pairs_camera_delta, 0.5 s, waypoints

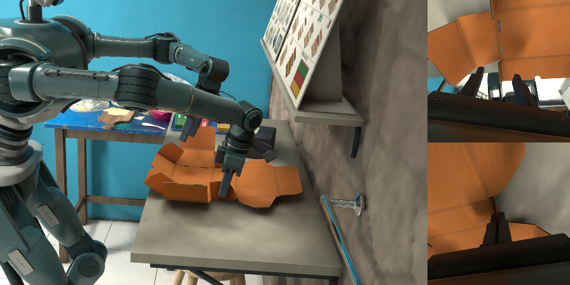R 24 125 1312, -27 90 34, -5 34 -94, 2. L -74 -22 1489, -38 85 36, -34 24 -91, 55. Base. Camera 603, 7 -93 -35

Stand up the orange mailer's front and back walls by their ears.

R: position x=-10 y=-10 z=-3 rotation rx=-1.2 ry=+6.9 rz=-18.5 grip=-2 | L: position x=-1 y=-12 z=-4 rotation rx=-7.5 ry=+19.6 rz=-0.7 grip=+20 | base forward=+0 left=+0 turn_left=+0.0
